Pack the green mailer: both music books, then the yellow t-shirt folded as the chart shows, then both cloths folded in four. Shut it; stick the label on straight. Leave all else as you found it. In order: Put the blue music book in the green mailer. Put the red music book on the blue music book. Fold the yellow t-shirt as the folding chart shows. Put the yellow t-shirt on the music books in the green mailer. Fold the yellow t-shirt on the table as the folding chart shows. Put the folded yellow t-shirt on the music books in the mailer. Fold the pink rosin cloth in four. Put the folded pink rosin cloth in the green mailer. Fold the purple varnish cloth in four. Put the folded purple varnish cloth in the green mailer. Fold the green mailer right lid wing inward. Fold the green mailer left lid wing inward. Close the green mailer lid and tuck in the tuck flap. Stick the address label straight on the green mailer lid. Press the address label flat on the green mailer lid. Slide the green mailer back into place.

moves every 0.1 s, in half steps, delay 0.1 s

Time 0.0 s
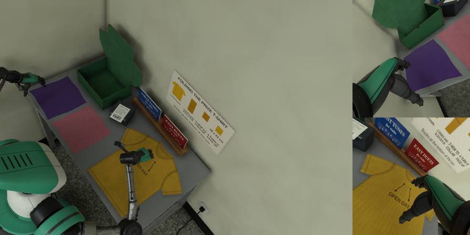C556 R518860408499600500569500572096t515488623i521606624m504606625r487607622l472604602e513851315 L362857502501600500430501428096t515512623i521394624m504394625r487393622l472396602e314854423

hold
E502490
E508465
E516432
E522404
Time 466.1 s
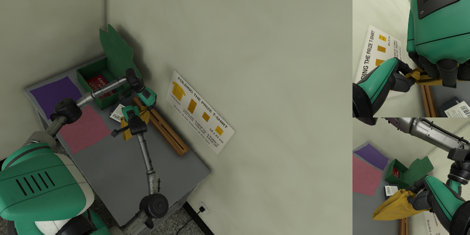C556 R497808440503594533457472586001t515544622i521560626m505559626r487551621l472553609e533791327 L519806459503597525414490550000t517454621i520438626m503439626r487447622l473444609e430790429

hold
hold
hold
hold
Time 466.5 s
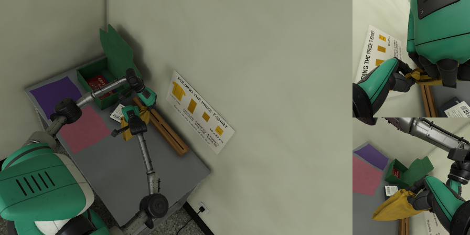C556 R497808440503594533457472586001t515544622i521560626m505559626r487551621l472553609e533791327 L519806459503597525414490550000t517454621i520438626m503439626r487447622l473444609e430790429

hold
Le504506498
Le515520492
Le523530485
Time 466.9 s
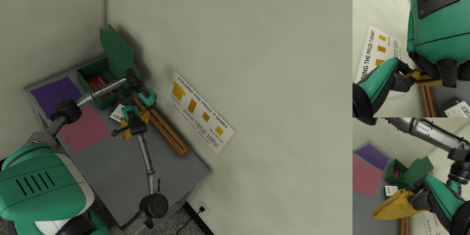C556 R497808439503594533457472586001t515544622i521560626m505559626r487551621l472553609e533791327 L519806459503597525414490550000t517454621i520438626m503439626r487447622l473444609e431792429

Le526532482
Le530530481
Le532528480
Le532524478
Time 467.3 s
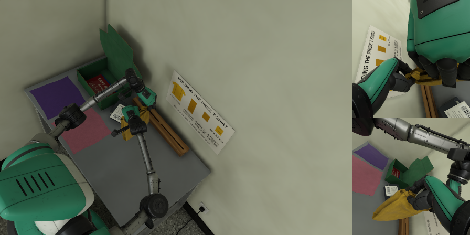C556 R497808440503594533457472586001t515544622i521560626m505559626r487551621l472553609e533791327 L519806459504597524414491550000t517454621i520438626m503439626r487447622l473444609e437798425

hold
Le512506492
hold
hold
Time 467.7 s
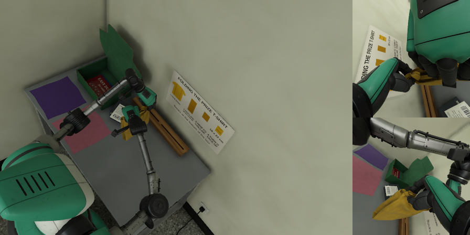C556 R497808439503594533457472586001t515544622i521560626m505559626r487551621l472553609e533791327 L519806459504597525414490550000t517454621i520438626m503439626r487447622l473444609e441800423

hold
hold
B500501500
B500505500
B501511500
